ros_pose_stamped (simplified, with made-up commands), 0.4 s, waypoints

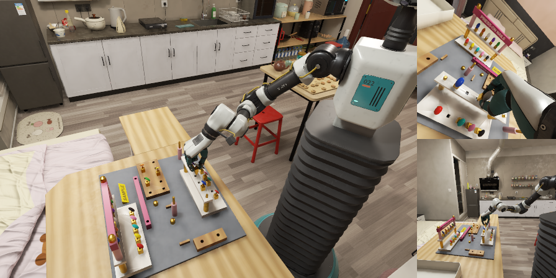R 425 -435 151, 0 0 -100, 86 -50 0, 3, tips 16 33 124, 16 59 126, 7 45 63, -10 43 56, -22 41 51. Base. Camera 949 -52 801, -66 -42 -62, -57 82 5
pose: {position: {x: 0.4253, y: -0.4347, z: 0.1508}, orientation: {x: -0.867, y: -0.498, z: 0.001, w: 0.001}}
gripper: {position: 0.0034}
thumb: {thumb_x: 0.0155, thumb_y: 0.0334, thumb_z: 0.1240}
index: {index_x: 0.0162, index_y: 0.0590, index_z: 0.1257}
middle: {middle_x: 0.0066, middle_y: 0.0446, middle_z: 0.0632}
ring: {ring_x: -0.0103, ring_y: 0.0429, ring_z: 0.0558}
little: {little_x: -0.0219, little_y: 0.0414, little_z: 0.0510}
base: {forward: 0.0000, left: 0.0000, turn_left: 0.000}

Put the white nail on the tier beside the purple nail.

pose: {position: {x: 0.4267, y: -0.4352, z: 0.1494}, orientation: {x: -0.867, y: -0.498, z: 0.000, w: -0.005}}
gripper: {position: 0.0000}
thumb: {thumb_x: 0.0170, thumb_y: 0.0467, thumb_z: 0.1195}
index: {index_x: 0.0185, index_y: 0.0438, index_z: 0.1200}
middle: {middle_x: 0.0066, middle_y: 0.0441, middle_z: 0.0638}
ring: {ring_x: -0.0106, ring_y: 0.0428, ring_z: 0.0553}
little: {little_x: -0.0211, little_y: 0.0405, little_z: 0.0518}
base: {forward: 0.0001, left: 0.0000, turn_left: 0.000}
